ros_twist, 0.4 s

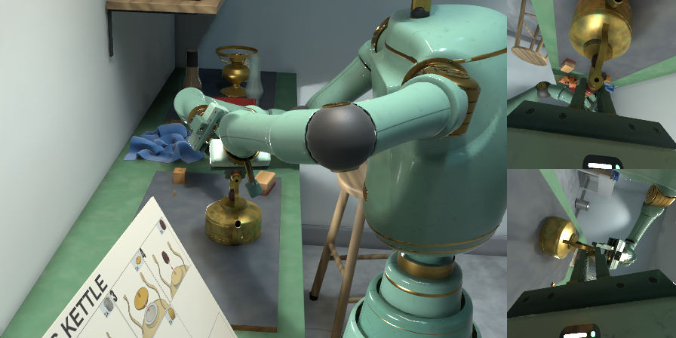R 461 -13 152, -50 84 -20, -49 -9 87, 14. L 437 102 152, 12 -71 -69, 99 17 0, 19. Base. Camera 360 1313 681, 3 -92 -39, -100 -5 4

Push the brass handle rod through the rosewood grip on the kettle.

right_twist: {linear: {x: -0.005, y: 0.025, z: 0.001}, angular: {x: 0.00, y: 0.00, z: 0.00}}
right_gripper: {position: 0.000}
left_twist: {linear: {x: 0.000, y: 0.000, z: 0.000}, angular: {x: 0.00, y: 0.00, z: 0.00}}
left_gripper: {position: 0.000}
cmd_vel: {linear: {x: 0.000, y: 0.000}, angular: {z: 0.000}}
